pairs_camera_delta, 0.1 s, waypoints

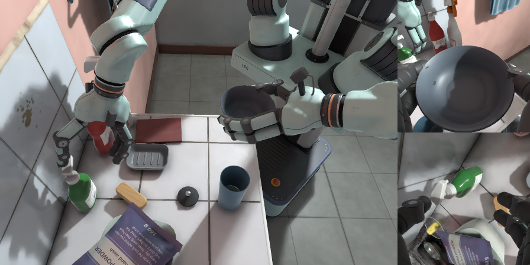R -254 56 640, -38 80 47, 74 -5 68, 99, tips 0 -62 177, 15 60 178, -15 60 178. L 97 -55 604, -75 -9 65, 53 -66 53, 102, tips 0 66 177, 15 -60 178, -15 -56 178. Camera 1523, 3 -61 -79

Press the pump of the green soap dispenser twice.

R: position x=+1 y=+1 z=-1 grip=+1 thumb thumb_x=+0 thumb_y=+0 thumb_z=+0 index index_x=+0 index_y=+1 index_z=+0 middle middle_x=+0 middle_y=+1 middle_z=+0 | L: position x=-69 y=+28 z=-62 rotation rx=+0.1 ry=-2.7 rz=-3.6 grip=-15 thumb thumb_x=+0 thumb_y=-9 thumb_z=+1 index index_x=+0 index_y=+11 index_z=+0 middle middle_x=+0 middle_y=+7 middle_z=+0
